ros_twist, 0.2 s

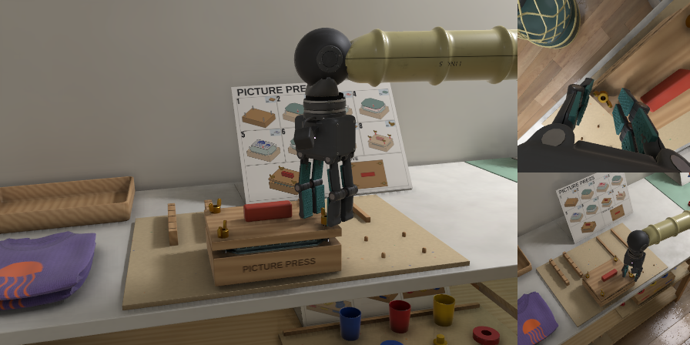R 675 30 115, -1 0 -100, 90 44 -1, 45. Base. Camera -13 318 376, 93 -25 -26, -26 -96 -4

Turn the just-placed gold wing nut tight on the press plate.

twist: {linear: {x: -0.002, y: 0.000, z: -0.005}, angular: {x: 0.01, y: 0.00, z: 1.48}}
gripper: {position: 0.011}
cmd_vel: {linear: {x: 0.000, y: 0.000}, angular: {z: 0.00}}
